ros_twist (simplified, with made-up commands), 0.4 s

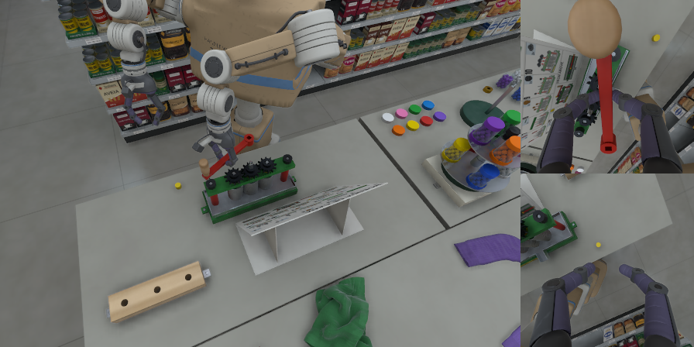R 400 -144 315, 26 9 -96, 35 -94 0, 36, tips 0 -26 146, 0 26 147. L 393 115 267, 0 0 -100, -28 -96 0, 12, tips 0 13 145, 0 -16 145. Base. Camera 794 402 944, -50 -21 -84, -43 90 3

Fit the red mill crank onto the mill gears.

right_twist: {linear: {x: 0.000, y: -0.001, z: 0.000}, angular: {x: 0.00, y: 0.00, z: 0.00}}
right_gripper: {position: 0.036}
right_thumb: {thumb_x: 0.000, thumb_y: 0.000, thumb_z: 0.000}
right_index: {index_x: 0.000, index_y: 0.000, index_z: 0.000}
left_twist: {linear: {x: 0.046, y: -0.007, z: -0.020}, angular: {x: 0.01, y: 0.00, z: -0.71}}
left_gripper: {position: 0.000}
left_thumb: {thumb_x: 0.000, thumb_y: 0.000, thumb_z: 0.000}
left_index: {index_x: 0.000, index_y: 0.000, index_z: 0.000}
cmd_vel: {linear: {x: 0.000, y: 0.000}, angular: {z: 0.000}}
